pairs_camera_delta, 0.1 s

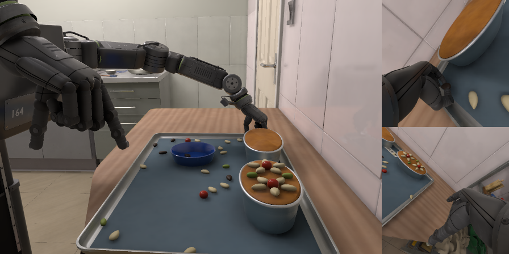R -126 16 341, 3 96 28, 100 -1 -7, 61, tips 12 -11 103, 13 89 104, 5 36 62, -8 33 55, -18 33 50. L 224 37 1044, 2 96 29, -85 -13 51, 6, tips 14 -25 90, 15 -50 92, 6 -37 59, -8 -33 53, -18 -33 48. Base. Camera 1273, -2 -96 -28

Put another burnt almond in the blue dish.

R: position x=+0 y=+0 z=+0 thumb thumb_x=+0 thumb_y=+0 thumb_z=+0 index index_x=+0 index_y=-1 index_z=+0 middle middle_x=+0 middle_y=+0 middle_z=+0 little little_x=+0 little_y=+0 little_z=+0 | L: position x=-13 y=-37 z=-20 grip=-4 thumb thumb_x=+0 thumb_y=-3 thumb_z=-1 index index_x=+0 index_y=+2 index_z=-1 middle middle_x=+0 middle_y=+0 middle_z=-1 ring ring_x=+0 ring_y=-1 ring_z=-1 little little_x=+1 little_y=-1 little_z=-1 | base forward=+0 left=+0 turn_left=+0.0
